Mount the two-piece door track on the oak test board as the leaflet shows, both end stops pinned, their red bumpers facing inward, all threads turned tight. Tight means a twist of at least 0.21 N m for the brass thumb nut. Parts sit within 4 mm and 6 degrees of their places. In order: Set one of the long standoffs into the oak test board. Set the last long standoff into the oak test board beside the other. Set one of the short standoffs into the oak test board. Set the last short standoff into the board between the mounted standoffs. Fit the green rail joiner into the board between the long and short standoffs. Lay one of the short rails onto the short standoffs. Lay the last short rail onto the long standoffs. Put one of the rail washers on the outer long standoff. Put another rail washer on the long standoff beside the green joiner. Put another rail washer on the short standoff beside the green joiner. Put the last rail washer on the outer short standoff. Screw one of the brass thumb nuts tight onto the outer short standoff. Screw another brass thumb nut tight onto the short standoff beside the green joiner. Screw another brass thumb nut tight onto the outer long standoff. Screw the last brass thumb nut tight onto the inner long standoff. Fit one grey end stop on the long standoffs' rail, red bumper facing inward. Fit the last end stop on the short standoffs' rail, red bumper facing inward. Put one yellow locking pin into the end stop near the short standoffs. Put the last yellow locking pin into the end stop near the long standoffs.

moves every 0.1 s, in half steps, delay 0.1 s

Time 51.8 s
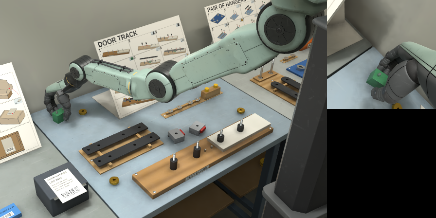C535 R414737572500600500421500561042t520525649i531587650m508587650r487548579e510661509

Rt500506500i500496500m500494500
Ri500496500
Rt500505500i500496500m500494500
Rt500504500i500496500m500494500
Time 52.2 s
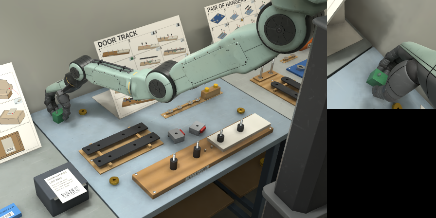C535 R414737572500600500421500561031t520531649i531582650m508581650r487548579e510661509

Rt500504500i500496500m500498500
Rt500499500i500495500m500501499
Ri500495500
Rt500506498i500498499m500495498
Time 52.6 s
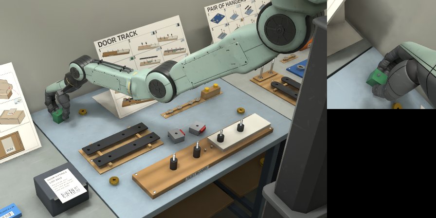C535 R414737572500600500421500561029t520531649i531578650m508580650r487548579e510661509

Rt501518495i499495498m499490497r500501497
Rt503527492i498492497m499487496r500500496
Rt503527492i498490497m499488496
R502490498t502525492i499489497r500500497
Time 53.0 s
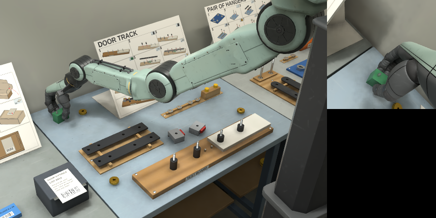C535 R414737572500600500421500561024t520534648i530578650m508577649r487548576e510661509

R503476496i499489497r500500497
R510468488m500487495r500500497
R524472470r500501497
R534480457r500501497
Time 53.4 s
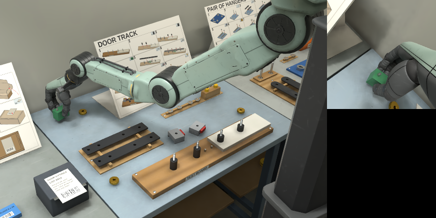C535 R417732568500600500421500561024t520535648i531578650m509578650r487549572e515668505

R544484457
R561488465500502500500r500501497
R575492469500504500500
R591490480500506498500
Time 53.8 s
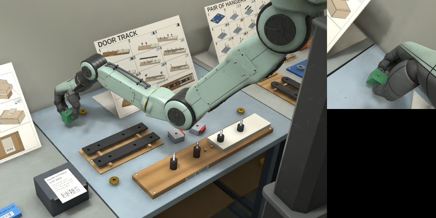C535 R430729560499600500422499562024t520535648i531578650m509578650r487550569e528680496

R609488496498506498500r500501498
R619486506498508498500
R622484510498508500500
R622484512500508500500
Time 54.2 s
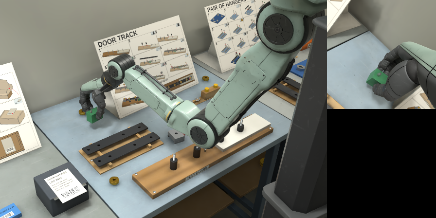C535 R455726560499600500425499567024t520535648i531578650m509578650r487551567e544689489

R622484512500508498500
R620484510498508498500
R622484512498508498500
R622484512498508498500
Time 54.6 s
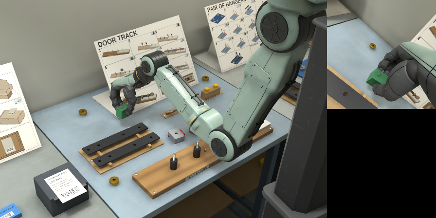C535 R481722563499600500430499571024t520535648i531578650m509578650r487551567e559694482

R622484512500510498500
R622484512500510498500
R620486510498508498500
R614490511498508498500
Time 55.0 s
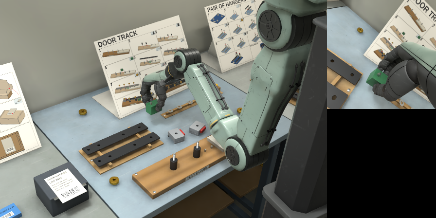C535 R508719565499600500434499575024t520535648i531578650m509578650r487551567e568696475

R606496511500508498500
R584504509500506498500
R554512506
R528514503
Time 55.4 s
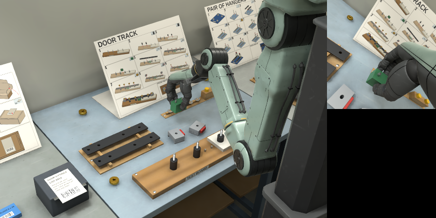C535 R526719567499600501437499578024t520535648i531578650m509578650r487551567e571696470

hold
R502500502500502498500
hold
hold
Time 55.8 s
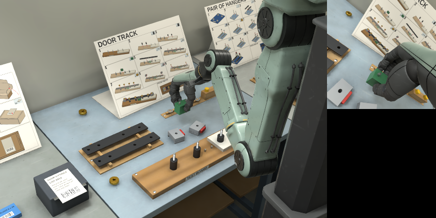C535 R527720567499600501438499579024t520535648i531578650m509578650r487551567e571696469

B496500500
B487500500
B474500500
Rt501523493m499486495r500501500 B462500500
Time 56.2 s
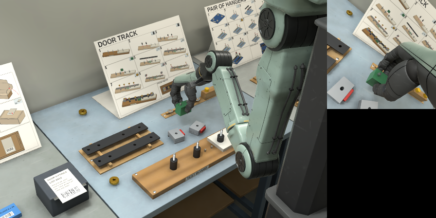C535 R529721563500600500438500579024t520535648i531578650m509578650r487551567e574696465

B453500501
B448500501
B447500501
B450500500
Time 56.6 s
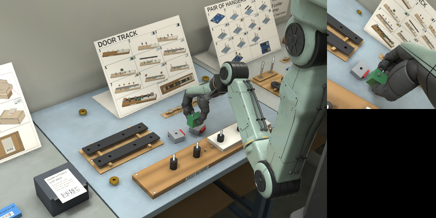C535 R540720542500600501438499578024t520534648i531578650m509577650r487552567e585696445

B455500500
B464500500
B475500501
R497502504 B487500500
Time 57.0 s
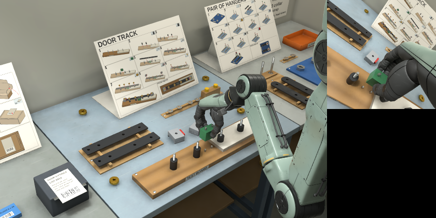C535 R548720528499600501438499578024t520534648i531578650m509577650r487552567e592696431

hold
hold
hold
hold
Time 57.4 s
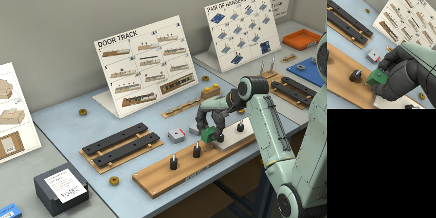C535 R548721528500600501438499578024t520534648i531578650m509577650r487552567e593696430

hold
hold
hold
R500508502
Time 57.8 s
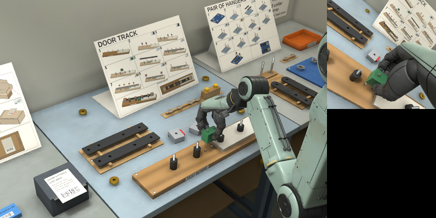C535 R548720527500600501438499578024t520534648i531578650m509577650r487552567e593696430

R500514500500498500500m499486494
R500516498
R500516500
R500518502498498500500
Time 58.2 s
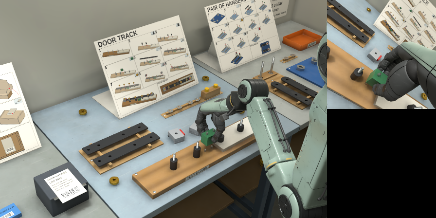C535 R548724527500600501437499578024t520534648i531578650m509577650r487552567e593696429

R500518502
R500518500
R500518500500498500500
R500518500
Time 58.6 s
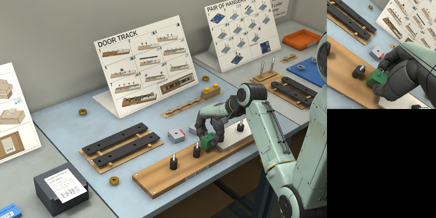C535 R548729528500600500436500577024t520534648i531578650m509577650r487552567e593696429

R500516500
R500516498
R500514498
hold
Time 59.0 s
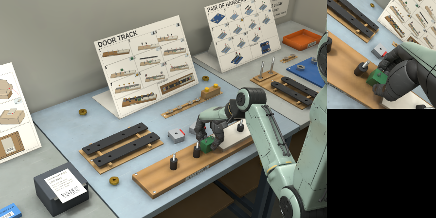C535 R548732528500600499436500577024t520534648i531578650m509577650r487552567e594696428

R500500500
hold
hold
R500502500t500512497i499495499m499493497
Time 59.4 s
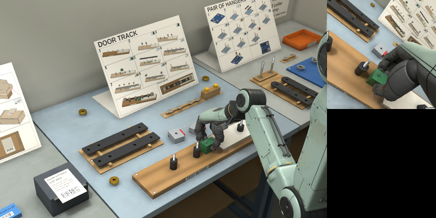C535 R548732528500600500436500577024t520534648i531578650m509577649r487552567e594696428

Rt500501500i500499500m500499500
R500500500t500499500i500501500m500501500
Ri500501500
Rt500500499i500501500m500501500
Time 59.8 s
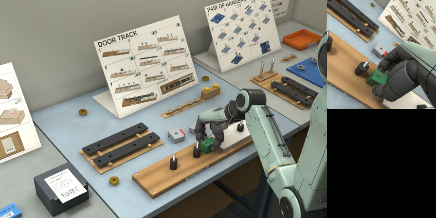C535 R548732528500600500436500577028t520532649i531579650m508579650r487552567e594696428

Ri500502500m500501500
Rt500496500i500505500m500506500r500500501
Rt500492500i500508500m500509500r500498505
Ri500506500m500507500r500498506
Rt500496500i500503500r500499506
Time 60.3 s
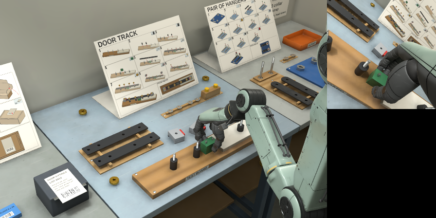C535 R548732528500600500436500577042t520525648i531587650m508587650r487550571e594696428

Rr500499507
Rt500501500r500499506
Rr500498505
hold
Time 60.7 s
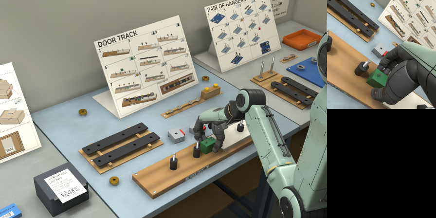C535 R548732528500600500436500577043t520525648i531587650m508587650r487549579e594696428

hold
R500484500t500496500i500504500m500504500
R498464500
R483442503i500503500m500503500
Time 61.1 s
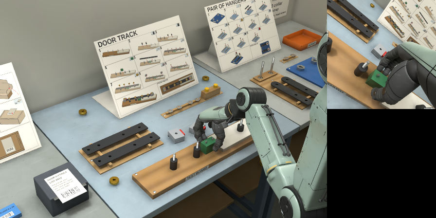C535 R548729528500600500436500577048t520523648i531590650m508590650r487548579e593696429

R462432505
R428446513
R399472518500502500500
R385494519
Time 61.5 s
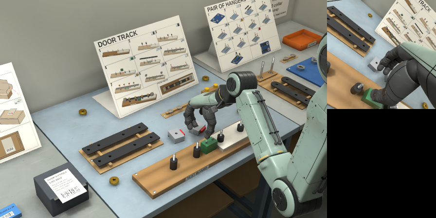C535 R533718530500600500437500577050t520521648i531591650m508591650r487548580e588695438

R381504519
R383510517
R385512517
R385514519502502502500
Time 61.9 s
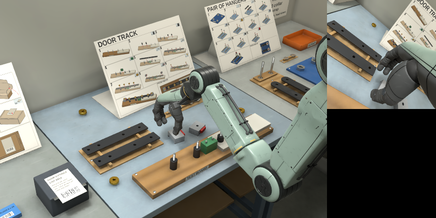C535 R508719534501600499437501577050t520521648i531591650m508591650r487548580e577692449

R383514519
R383516519
R387520520502502500500
R399528518
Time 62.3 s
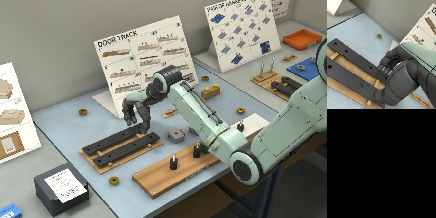C535 R482723538501600500438501578050t520521648i531591650m508591650r487548580e562686458

R416536513
R448536509
R475532505
R493520503
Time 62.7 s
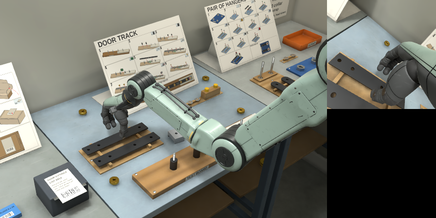C535 R469730540501600500438501579050t520521648i531591650m508591650r487548580e554681461

hold
hold
hold
R502510500500500502500
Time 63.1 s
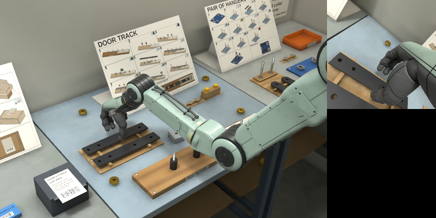C535 R469731540501600500438500579050t520521648i531591650m508591650r487548580e554681461

R502518500
R502522500
R500522500
R500518500
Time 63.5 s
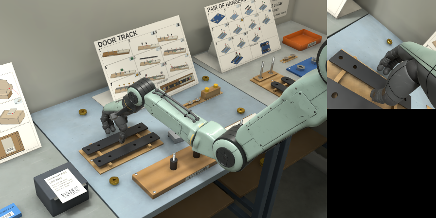C535 R469736540500600500438500579050t520521648i531591650m508591650r487548580e555681461

R500514500
hold
hold
hold
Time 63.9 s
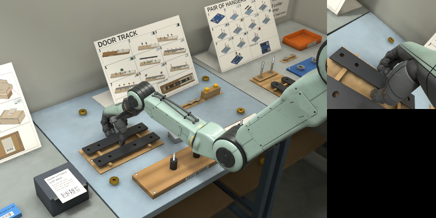C535 R469737540500600500438500579050t520521648i531591650m508591650r487548580e555681461

Rt500504500i500497500m500497500
Rt500505500i500495500m500495500
Rt500505500
Rt500504500i500495500m500495500
Rt500503500i500495500m500495500
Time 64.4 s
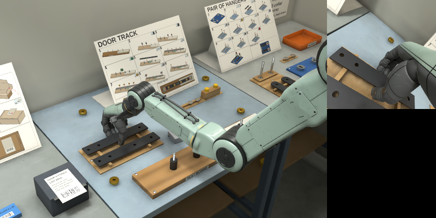C535 R469737540500600500438500579040t520526648i531585650m508586650r487548580e555681461

Rt500503500i500495500m500495500
Rt500499500i500499500m500499500
Rt501514497i499494498m499494497r500500498
Rt502528492i498487496m499488495r500500496
Rt503538487i498482494m499483493
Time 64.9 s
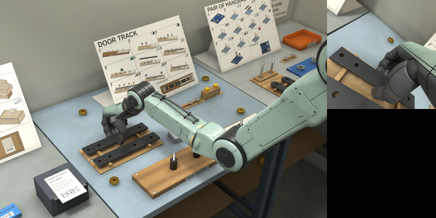C535 R469737540500600500438500579035t520529648i530583650m508583649r487548578e555681461

R500492500i498482495r500500496
R502478500i498481495m499482494r500500497
R516462501r500500497
R540452503r500501497
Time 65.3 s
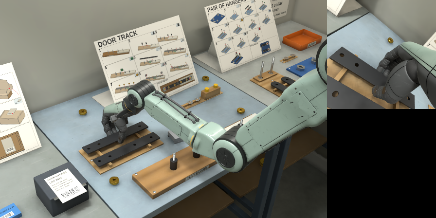C535 R470734540500600500438500579034t519530648i530582650m508583650r487548573e556682460

R572452505
R602456507t504536487r500501497
R623464508
R627470507498500500500r500501497
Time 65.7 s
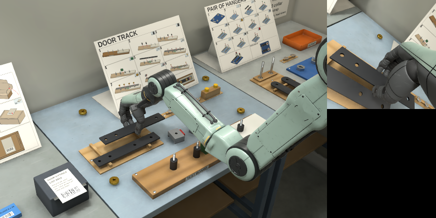C535 R491725541499600501438499579034t519530648i530582650m508582650r487549570e568688456

R627472507
R627474507
R627474507r500502499
R628474509
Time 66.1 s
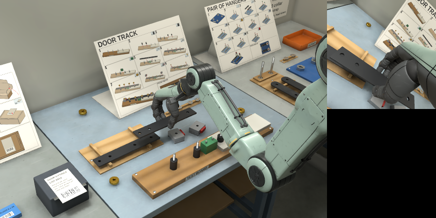C535 R518720543499600500438499579034t520530648i530582650m508582650r487551568e580692451

R628474509
R629476507
R629476507
R629478507
